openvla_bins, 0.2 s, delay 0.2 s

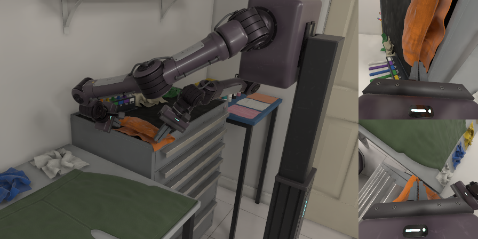R -80 71 1230, -62 76 20, -75 -50 -43, 3. L -253 17 1339, 27 28 92, -26 94 -21, 2. Base. Camera 1545, 7 -92 -39

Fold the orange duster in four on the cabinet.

125 130 129 128 128 128 4 127 130 127 129 128 128 0 128 128 128
